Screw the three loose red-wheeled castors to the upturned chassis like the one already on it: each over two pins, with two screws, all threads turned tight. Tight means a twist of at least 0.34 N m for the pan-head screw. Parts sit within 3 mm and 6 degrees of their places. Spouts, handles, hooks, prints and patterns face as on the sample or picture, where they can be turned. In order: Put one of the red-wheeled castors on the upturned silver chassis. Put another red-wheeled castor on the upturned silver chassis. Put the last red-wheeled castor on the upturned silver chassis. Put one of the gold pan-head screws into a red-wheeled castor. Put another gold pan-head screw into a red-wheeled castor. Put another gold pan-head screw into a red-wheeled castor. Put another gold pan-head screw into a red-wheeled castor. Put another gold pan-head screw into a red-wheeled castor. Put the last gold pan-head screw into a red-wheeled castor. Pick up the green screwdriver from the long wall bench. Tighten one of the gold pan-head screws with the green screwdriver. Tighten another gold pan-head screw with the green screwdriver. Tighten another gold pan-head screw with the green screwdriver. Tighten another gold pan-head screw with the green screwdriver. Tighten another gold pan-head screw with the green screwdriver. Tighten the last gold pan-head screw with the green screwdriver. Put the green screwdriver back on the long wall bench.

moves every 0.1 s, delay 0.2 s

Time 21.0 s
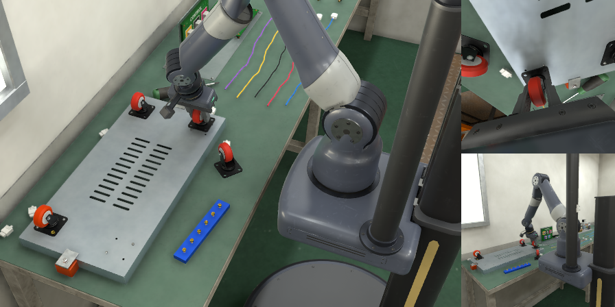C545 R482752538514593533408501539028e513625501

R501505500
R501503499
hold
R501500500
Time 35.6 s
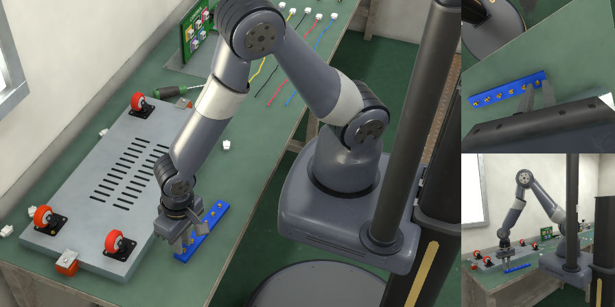C545 R474764443501600500443501418018e508629456

R501500501
hold
R501500501500500500482
hold
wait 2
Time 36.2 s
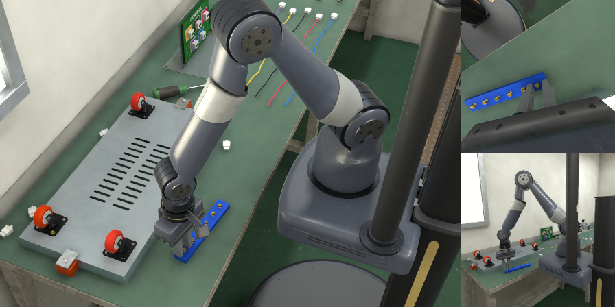C545 R474765443501600500443500418015e507630456

hold
hold
R500489501
R498479502
R485474505
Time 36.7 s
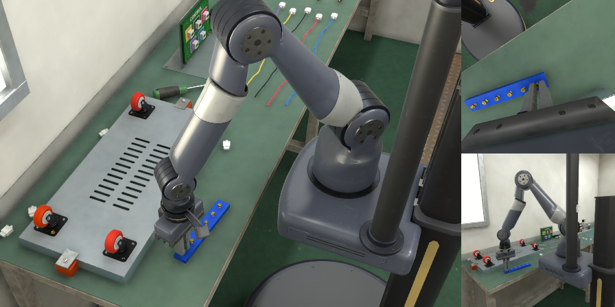C545 R474765443501600500443500418007e507630456

R471473508
R463472510
R461472510
R461473510
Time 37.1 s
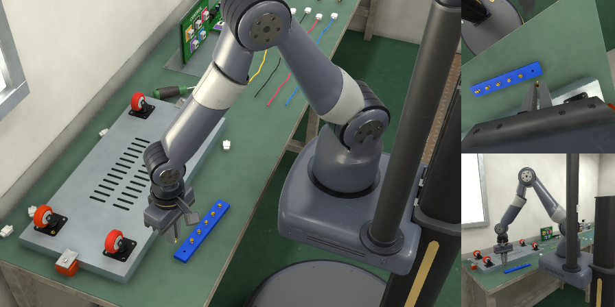C545 R468755445501600500443500418007e510626460

R460473511
R460474511
R461477510
R461488509
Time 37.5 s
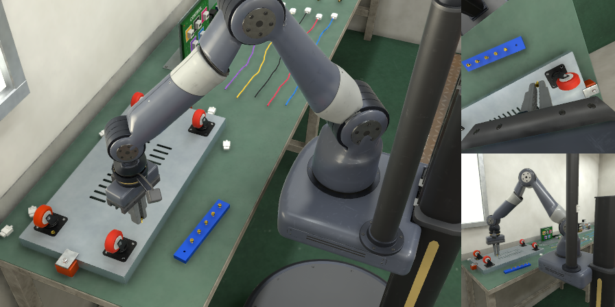C545 R450743449501600500443500418007e508626464

R465502506
R483523501
R501538495
R509538493
